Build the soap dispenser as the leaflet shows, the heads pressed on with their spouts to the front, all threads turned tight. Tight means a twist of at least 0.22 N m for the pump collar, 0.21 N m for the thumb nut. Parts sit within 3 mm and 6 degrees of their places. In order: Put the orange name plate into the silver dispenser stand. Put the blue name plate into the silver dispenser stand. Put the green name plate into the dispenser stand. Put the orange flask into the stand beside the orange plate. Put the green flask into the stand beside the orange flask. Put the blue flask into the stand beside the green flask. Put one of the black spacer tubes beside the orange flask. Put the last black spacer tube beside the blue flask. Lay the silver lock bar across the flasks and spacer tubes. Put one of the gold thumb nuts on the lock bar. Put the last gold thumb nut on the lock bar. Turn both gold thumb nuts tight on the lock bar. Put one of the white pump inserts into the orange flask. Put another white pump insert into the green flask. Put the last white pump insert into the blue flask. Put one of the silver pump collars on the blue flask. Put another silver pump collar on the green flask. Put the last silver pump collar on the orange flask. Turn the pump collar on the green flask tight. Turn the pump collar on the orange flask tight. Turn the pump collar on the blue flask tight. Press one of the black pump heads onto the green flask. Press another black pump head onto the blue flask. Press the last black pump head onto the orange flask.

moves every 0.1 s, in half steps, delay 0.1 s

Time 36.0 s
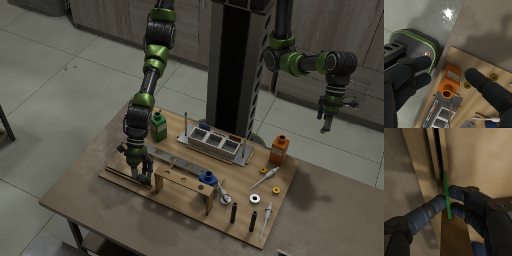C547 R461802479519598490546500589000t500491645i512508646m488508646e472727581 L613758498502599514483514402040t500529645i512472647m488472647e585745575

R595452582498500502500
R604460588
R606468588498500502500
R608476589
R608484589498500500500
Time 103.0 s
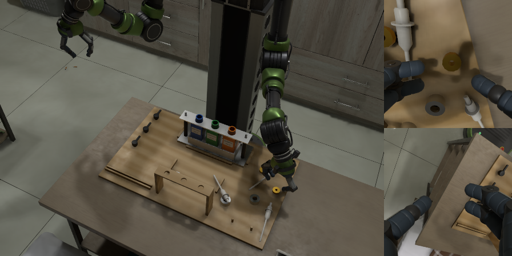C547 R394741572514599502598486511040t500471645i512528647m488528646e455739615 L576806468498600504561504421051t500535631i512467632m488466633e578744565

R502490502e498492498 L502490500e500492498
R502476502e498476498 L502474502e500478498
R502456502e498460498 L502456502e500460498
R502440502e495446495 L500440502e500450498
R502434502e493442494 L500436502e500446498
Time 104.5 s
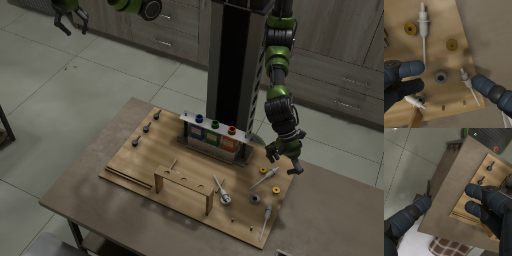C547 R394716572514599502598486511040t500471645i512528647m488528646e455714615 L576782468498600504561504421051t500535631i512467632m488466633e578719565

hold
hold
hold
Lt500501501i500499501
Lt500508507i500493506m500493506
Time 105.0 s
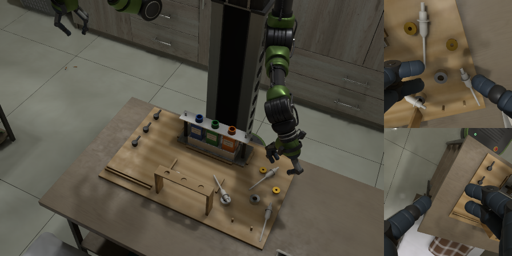C547 R394716572514599502598486511040t500471645i512528647m488528646e455714615 L576781468498600504561504421051t500535631i512467633m488466633e578719566

Lt500521514i500479513m500479513
Lt500530514i500468513m500468513
Lt500529508i500472508m500472508
Li500484503m500484503
Lt500511499i500490500m500490500
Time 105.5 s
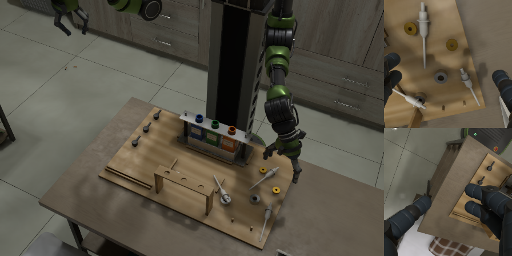C547 R394716572514599502598486511040t500471645i512528647m488528646e455714615 L576781468498600504561504421122t500570646i512432647m488431647e578719566

hold
hold
L502524500t500494500i500506500m500506500
L503554497t500488500i500512500m500512500
L503590495500500502500t500489500
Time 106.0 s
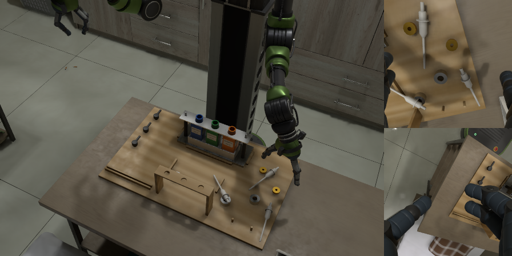C547 R394716572514599502598486511040t500471645i512528647m488528646e455714615 L576787467498600504561504421114t500566646i512435647m488435647e578719565

L504608493t500490499i500510499m500510499
L505608495500498502500t500489499i500510499m500510499
L505590495t500489500i500511500m500511500
L502556498t500488500i500512500m500512500
L502526500t500487500i500512500m500512500
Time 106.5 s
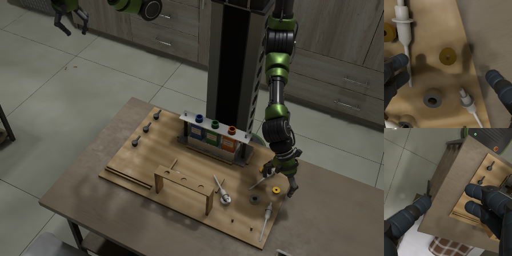C547 R394716572514599502598486511040t500471645i512528647m488528646e455714615 L577806466497600504562505421082t500550646i512451647m488451647e577717558

Lt500488500i500512500m500512500
Lt500488500i500512500m500512500
Lt500488500i500512500m500512500
Lt500488500i500512500m500512500
Lt500497500i500502500m500502500
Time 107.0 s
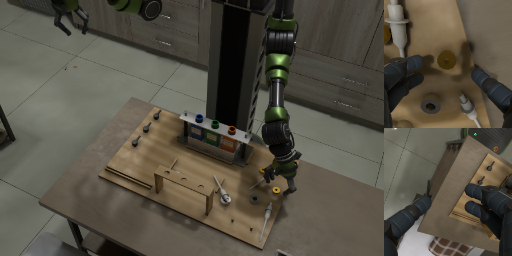C547 R394716572514599502598486511040t500471645i512528647m488528646e455714615 L577806466497600504562505421050t500534646i512467647m488466647e577717558

Lt500488497i500509498m500509498
Lt500499500i500501500m500502500
Lt500490498i500508499m500508499
L500500502t500501501i500501501m500502501
L502510502t500493499i500505499m500505499
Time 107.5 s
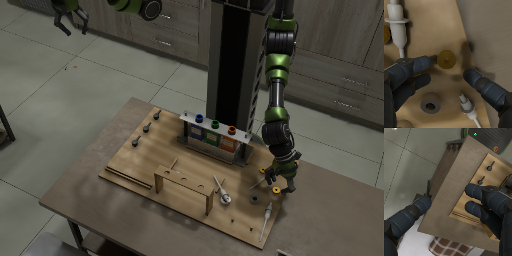C547 R394716572514599502598486511040t500471645i512528647m488528646e455714615 L577806466497600504562505421034t500525644i512474646m488474646e577717558

L501522504t500503502i500499501m500499501
L503532505t500503501
L503536505
L501530504
L502522502
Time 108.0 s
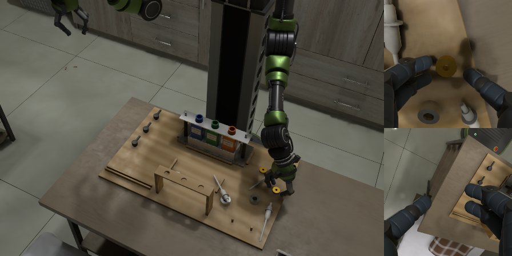C547 R394716572514599502598486511040t500471645i512528647m488528646e455714615 L577813466497600504562505421038t500528646i512473647m488473647e577716555

hold
hold
hold
Lt500496500i500505500m500505500
Lt500490500i500511500m500506500
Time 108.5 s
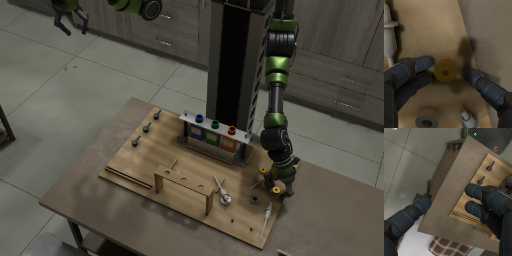C547 R394716572514599502598486511040t500471645i512528647m488528646e455714615 L577814466497600503562505421034t500526645i512475647m488475647e577715554

Lt500495500i500506500
Lt500495500i500506500m500506500
Lt500499500i500502500m500501500
Lt500491497i500507498m500506498
Lt500481493i500515495m500513495
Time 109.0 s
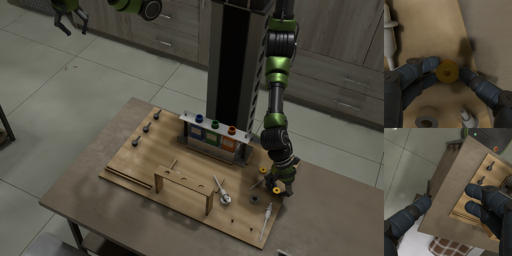C547 R394716572514599502598486511040t500471645i512528647m488528646e455714615 L577814466497600504562505421022t500520645i512482647m488481647e577715554

Lt500479491i500517493m500516494
L500494502t500485494i500515494m500511496
L496474509500496500500t500488496i500514495m500509497
L490450520502490502500t500489496
L478418538503480503500t500490496i500513495m500508497
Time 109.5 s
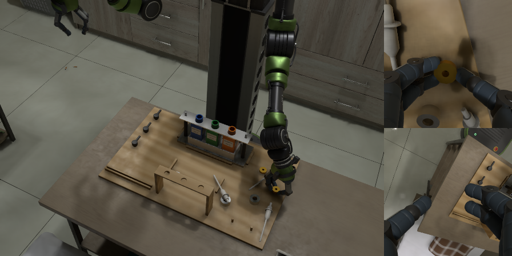C547 R394716572514599502598486511040t500471645i512528647m488528646e455714615 L576809468496600504564505423017t500517644i512482647m488483646e577716557

L465398556505470505500i500512496m500508498
L457386568507466506500t500488495i500513495m500509497
R500498502 L453384574507464506500t500487495i500514495m500510497
L450382571505466505500t500485494i500516494m500511496
L448384569503466503500
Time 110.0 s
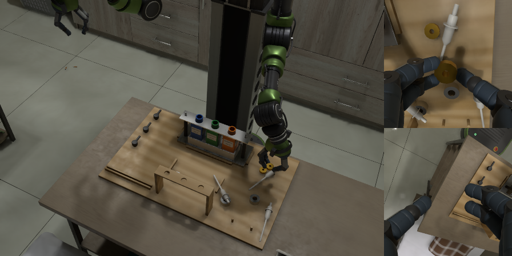C547 R394716572514599502598486511040t500471645i512528647m488528646e455714615 L568788481492600505579509439017t500517644i512483647m488484646e577720572

L443398567502468498500t500486494i500515494
L438422571501470496500
L433460584497474493500
L436494597497476493500
L449512587497480495500
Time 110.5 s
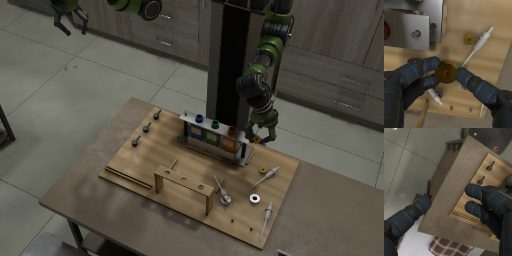C547 R394716572514599502598486511040t500471645i512528647m488528646e455714614 L553774499495600502591506459017t500517644i512483646m488484646e578721581

L465514566498486498500
L482508535498492498500
L494504517t500488496i500513495m500509497
L499502504t500491497i500511496m500507498
hold
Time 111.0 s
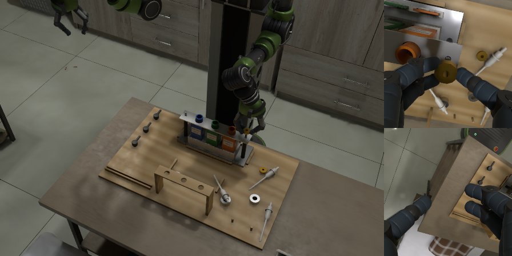C547 R394716572514599502598486511040t500471645i512528647m488528646e454714614 L550776505496600501593504463017t500517644i512483646m488484646e580721586

L502500500502500502500
Lt500491497
hold
L502498502500500500500
L502504502
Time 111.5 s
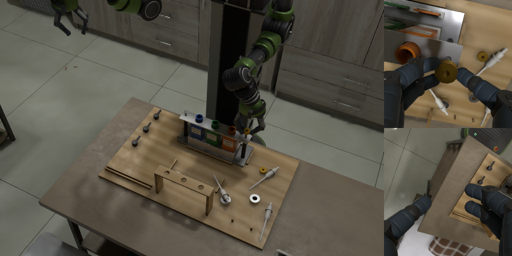C547 R394716572514599502598486511040t500471645i512528647m488528646e455714615 L550776505495600502593505463017t500517645i512483646m488484646e580721585

L502508502502500500500t500492497i500510497m500506498
L502516502
L502518502
L502522502
L503520503
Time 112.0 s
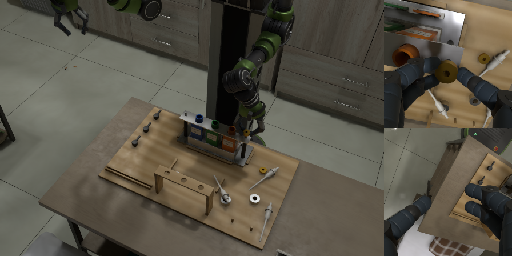C547 R394716572514599502598486511040t500471645i512528647m488528646e455714614 L550779505495600503593505463018t500518645i512483647m488484646e580721585

L502516502
L502510502500506500500
L500506500500540500500
L500502500500578502500
L500500500500606502500t500490497
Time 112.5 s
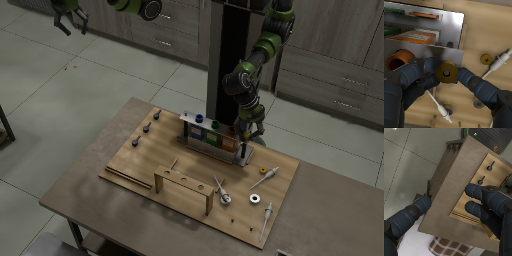C547 R394716572514599502598486511040t500471645i512528647m488528646e455714614 L550781505496600504585506447018t500518645i512483647m488484646e581721587

L500500500500618502500t500488496i500512496m500507498
L500500500498620500500t500487495i500513495m500508497
L500500502498620500500t500486495m500509497
L500500502498620500500t500487495
L500500502498614502500
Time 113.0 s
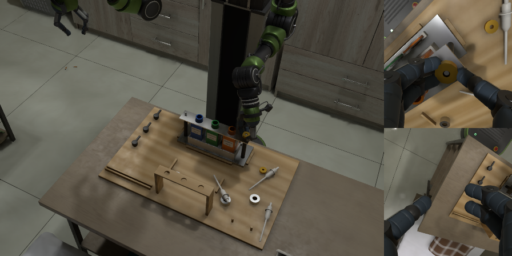C547 R394716572514599502598486511040t500471645i512528647m488528646e454714614 L550781505500600507514506401017t500518645i512483646m488484646e586720597

L500498500498582502500m500508497
hold
Lt500489496i500512496m500507497
Lt500492497i500509496m500505498
hold
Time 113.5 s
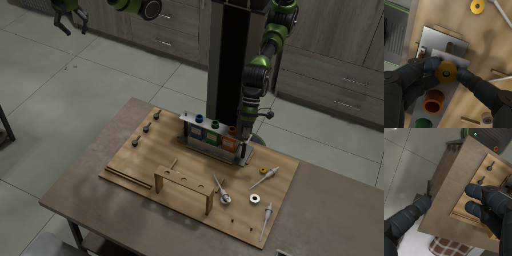C547 R394716572514599502598486511040t500471645i512528647m488528646e454714614 L549781505502600505478506402017t500518645i512483646m488484646e586720599

Lt500494498i500507497m500504498
L502498500500502500500t500498500i500503500m500502500
L502498500500504500500t500501500i500500501m500499500
Lt500502500i500499500m500498500
L502494500502500502500t500503500i500498500m500497500
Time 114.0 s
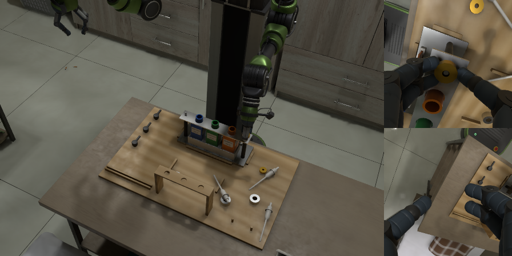C547 R394716572514599502598486511040t500471645i512528647m488528646e454714614 L549781505502600505477506403021t500519645i512481647m488482646e586720599

L502476498502488509500t500504500i500496499m500496500
L501456494502472519500t500507500i500492499m500492500
L499444485503448533500t500507500
L496442479506426546500
L493444474509412555500i500498501
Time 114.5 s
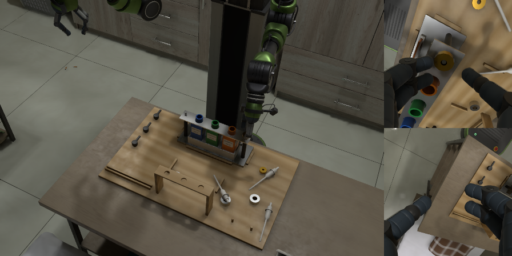C547 R394716572514599502598486511040t500471645i512528647m488528646e454714614 L548772503479598505508507401037t500527645i512473646m488473646e585720600

L492444472512408558500m500499501
L492444472515408556500
L492444472516408557500t500500501i500501500
L492444470519410555500
L494446470521410554500
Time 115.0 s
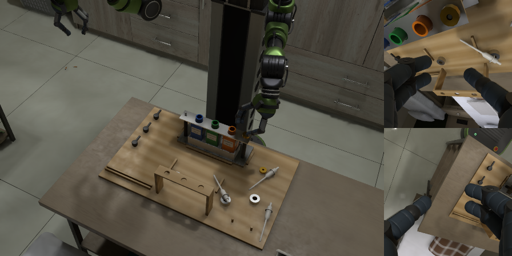C547 R394716572514599502598486511040t500471645i512528647m488528646e454714614 L545760496443581488561532428038t500528646i512473647m488473647e583720600

L498448469522412550500
L502450470522410548500
L509452469521412545500
L513454466521412545500
L520456465519412543500
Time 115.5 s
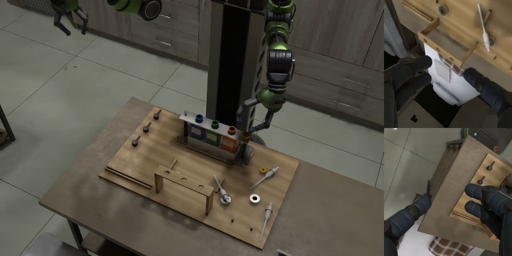C547 R394716572514599502598486511040t500471645i512528647m488528646e454714614 L546749488435563458574565482038t500528646i512473647m488473647e582720598

L524460464518412541500
L525470469518414539500
L524482472517416536500
L523496480519420535500
L521510486519422535500
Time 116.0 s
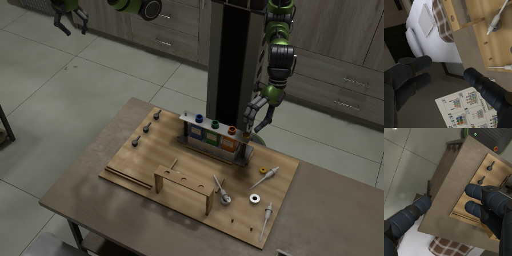C547 R394716572514599502598486511040t500471645i512528647m488528646e454714614 L551744482452555432552580528038t500528646i512473647m488473647e582720597

L517526496520422533500
L516540501518424530500
L515552507518426528500
L514558511518426528500
L514560511516426528500
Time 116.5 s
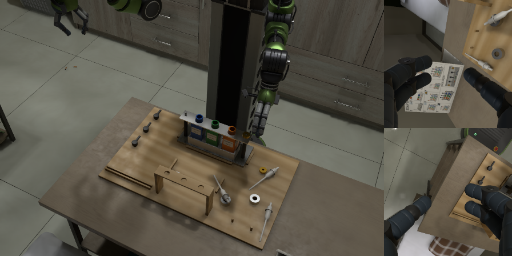C547 R394716572514599502598486511040t500471645i512528647m488528646e454714614 L555754481484559421504581559038t500528646i512473647m488473647e583720598

L514562513516426528500
L514564511512426529500
L514564513512424531500
L514562511509422533500
L514562511509422535500
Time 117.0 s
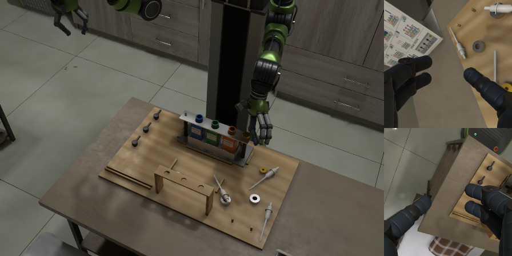C547 R394716572514599502598486511040t500471645i512528647m488528646e454714614 L558768483514566426454571554038t500528646i512473647m488473647e584720598

L514562511506420538500
L514562511506418540500
L514562509507414542500
L514560509509414545500
L517562508508412547500
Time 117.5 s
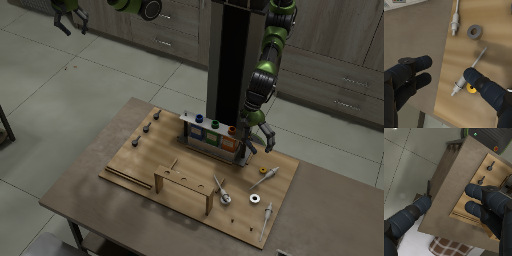C547 R394716572514599502598486511040t500471645i512528647m488528646e454714614 L561780485532575443416551520038t500528646i512473647m488473647e583720596

L516562510510410547500
L517562508512406550500
L519560508514404550500
L519560508515402552500
L521560509519402553500
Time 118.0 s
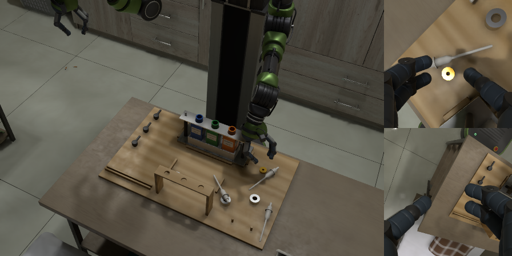C547 R394716572514599502598486511040t500471645i512528647m488528646e454714614 L565795488529593478413516454038t500528646i512473647m488473647e581721591

L519560508521402554500
L519556508524406550500
L515544505520422541500
L511530504516442530500
L508516502509466516500
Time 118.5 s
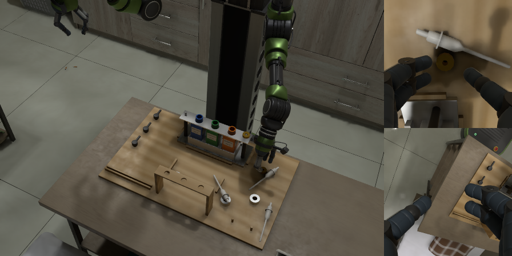C547 R394716572514599502598486511040t500471645i512528647m488528646e454714615 L567805489505600502448505415038t500528646i512473647m488473647e580721585

hold
hold
hold
hold
L499512504
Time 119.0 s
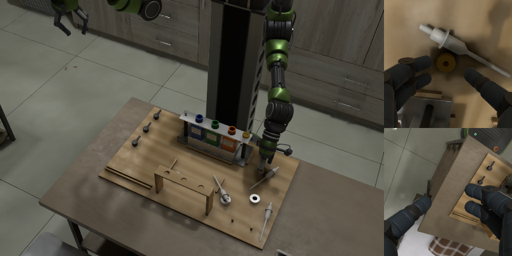C547 R394716572514599502598486511040t500471645i512528647m488528646e455714615 L567806489502600504454505411038t500528646i512473647m488473647e580721584

L499524506
L501534506
L501534504
L502528502
L500520502
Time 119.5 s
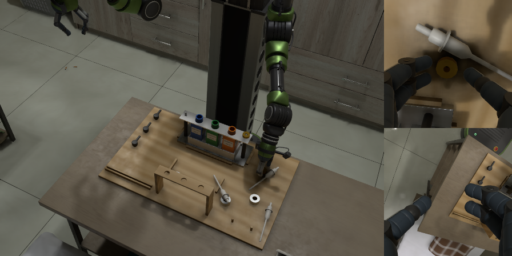C547 R394716572514599502598486511040t500471645i512528647m488528646e455714614 L567813490503600504454505411038t500528646i512473647m488473647e580721582

hold
L502504502
hold
hold
hold
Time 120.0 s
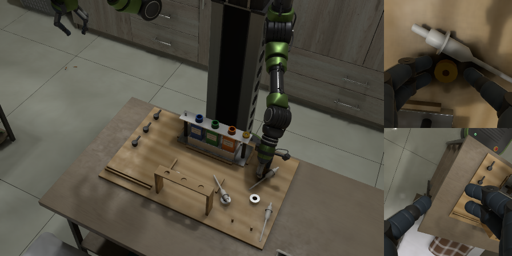C547 R394716572514599502598486511040t500471645i512528647m488528646e455714614 L567814490502600504454505411038t500528646i512473647m488473647e580721582

hold
Lt500494500i500506500m500509500
Lm500511500
Lt500494500i500506500m500506500
Lt500494500i500506500m500505500
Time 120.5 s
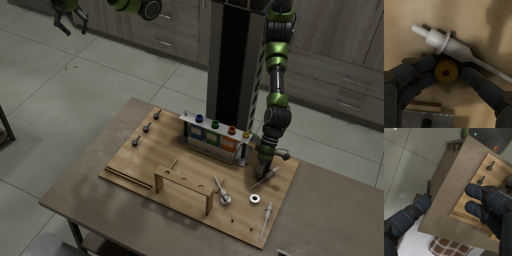C547 R394716572514599502598486511040t500471645i512528647m488528646e455714614 L567814490502600504454505411027t500523646i512478647m488481647e580721582

Lt500498499i500501499m500502499
Lt500490497i500507498m500509498
Lt500483493i500512496m500515495
Lt500477490i500517494m500519493
L498484502500504502500i500517494
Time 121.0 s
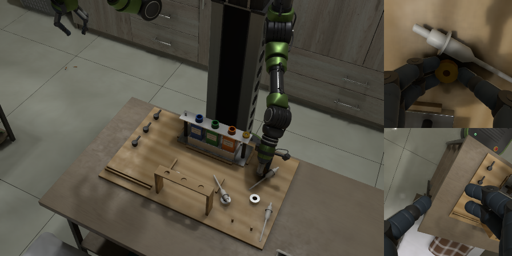C547 R394716572514599502598486511040t500471645i512528647m488528646e455714614 L567814490503600504454505411017t500517644i512483646m488485646e580721582

L495460503500508502500t500481492i500515494
L488428508498514502500t500483493i500515495m500516494
L477398513498520502500t500484494i500514495m500515494
L467376520498528502500
L462368523497532503500t500485494
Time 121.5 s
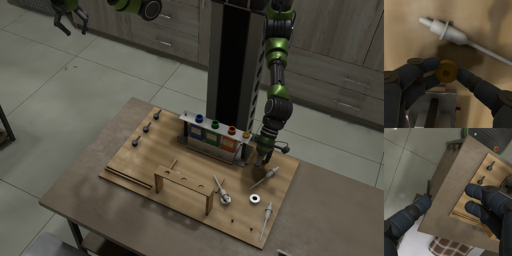C547 R394716572514599502598486511040t500471645i512528647m488528646e455714614 L564799492502600503444503417017t500518644i512483646m488485646e580721588

L460372526497532503500i500513495m500514494
L453382529497532503500
L444398533500532502500m500513495
L434414539500534502500
L424434547500534502500
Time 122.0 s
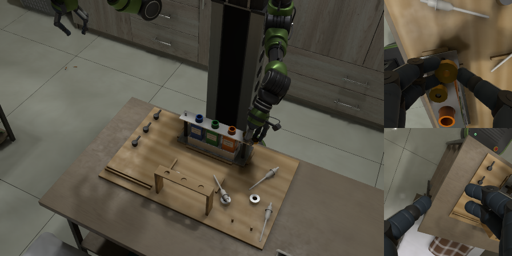C547 R394716572514599502598486511040t500471645i512528647m488528646e454714614 L553775498501600500426501433017t500518644i512483646m488485646e582721595

L415452555498534502500
L403470561500532500500
L394486567500532498500
L384496571502532498500
L382504575502534498500
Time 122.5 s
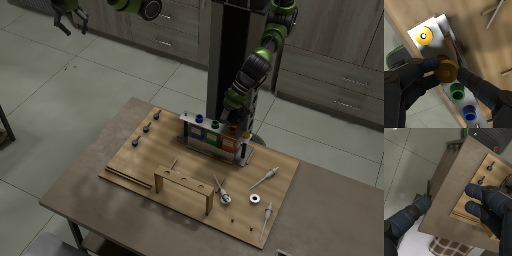C547 R394716572514599502598486511040t500471645i512528647m488528646e454714614 L532768511502600499412501453017t500518644i512483646m488485646e585720596

L380506574502532498500
L380508574502530498500
L380506574502526498500
L380506574502518500500t500486495m500514495
L391516569504510501500
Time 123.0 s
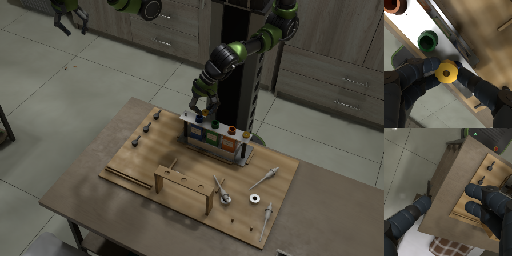C547 R394716572514599502598486511040t500471645i512528647m488528646e454714614 L506770526504600500404504472017t500518644i512483646m488485646e585721590

L410534556
L439540538502502500500
L469528522
hold
L500500502t500486495i500512496m500512495
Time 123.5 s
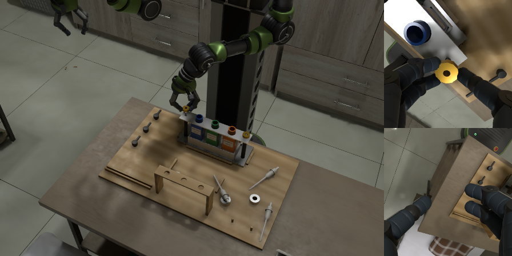C547 R394716572514599502598486511040t500471645i512528647m488528646e455714614 L493775534505600501403505475017t500518645i512483646m488485646e580721586

Lt500487495
Li500511496
hold
L502500500
L502504502500504500500
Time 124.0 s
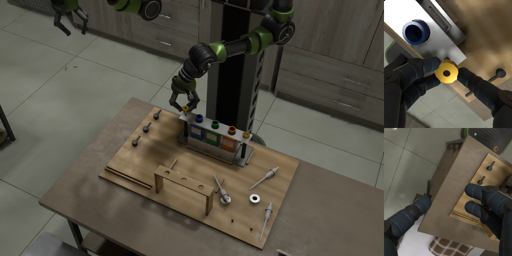C547 R394716572514599502598486511040t500471645i512528647m488528646e455714614 L493776534504600501403504475017t500518645i512483646m488485646e580721586

L503510503500508498500
L503516503500508498500
L503520503500508498500
L502520500
L502520500
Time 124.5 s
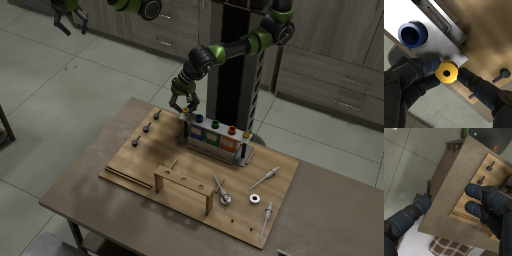C547 R394716572514599502598486511040t500471645i512528647m488528646e455714614 L494779535506600501402506479017t500518645i512483646m488485646e580721585

L502514500
L502510502500506500500
L503506503500540500500
L503502503500578500500
L503500503500606500500
